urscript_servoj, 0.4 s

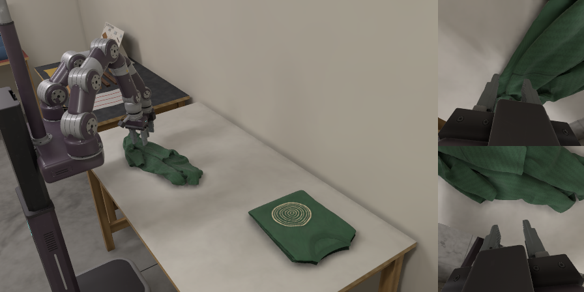R joints -37 31 23 107 -1 19 2, 349 24 181, 2 0 -100, 59 -81 1, 44. L joints 9 51 30 74 0 26 -61, 486 259 83, -1 0 -100, -79 -62 1, 44. Torso joints 824. Base. Camera -229 -1668 1137, 44 75 -50, 84 -54 -6
servoj([-0.6398, 0.5411, 0.3971, 1.8634, -0.0211, 0.3240, 0.0292]) # right
rq_move(136) # right
servoj([0.1611, 0.8929, 0.5165, 1.2927, -0.0018, 0.4510, -1.0644]) # left
rq_move(136) # left
set_torso([0.824])
set_base([0.000, 0.000, 0.0000])

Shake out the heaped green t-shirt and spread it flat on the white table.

servoj([-0.6814, 0.5902, 0.3854, 1.8082, -0.0004, 0.3521, -0.0101]) # right
servoj([0.1498, 0.9059, 0.5162, 1.2833, -0.0011, 0.4478, -1.1847]) # left
set_base([0.000, 0.000, -0.0001])
